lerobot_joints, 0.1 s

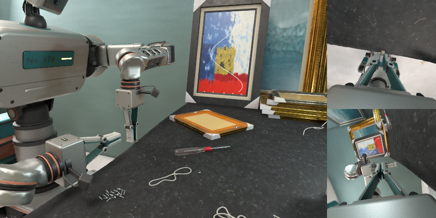R joints 17 32 -11 118 -88 67 -172, 499 -102 879, 19 98 0, 0 0 -100, 1. L joints 107 21 -94 114 124 -103 125, 465 50 818, -1 -1 -100, 0 -100 1, 10. Torso joints 178. Camera 844 -580 1123, -36 89 -26, 93 38 1
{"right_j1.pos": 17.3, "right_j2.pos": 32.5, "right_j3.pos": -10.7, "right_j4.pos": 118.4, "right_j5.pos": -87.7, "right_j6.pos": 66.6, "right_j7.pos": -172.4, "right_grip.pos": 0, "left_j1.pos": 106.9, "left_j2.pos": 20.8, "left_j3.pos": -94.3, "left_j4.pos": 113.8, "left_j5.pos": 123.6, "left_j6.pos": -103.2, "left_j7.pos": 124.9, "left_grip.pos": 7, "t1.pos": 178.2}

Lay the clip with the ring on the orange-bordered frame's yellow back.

{"right_j1.pos": 17.3, "right_j2.pos": 32.4, "right_j3.pos": -10.7, "right_j4.pos": 118.4, "right_j5.pos": -87.7, "right_j6.pos": 66.6, "right_j7.pos": -172.4, "right_grip.pos": 0, "left_j1.pos": 108.0, "left_j2.pos": 20.2, "left_j3.pos": -92.5, "left_j4.pos": 111.1, "left_j5.pos": 126.8, "left_j6.pos": -105.7, "left_j7.pos": 118.0, "left_grip.pos": 0, "t1.pos": 178.3}
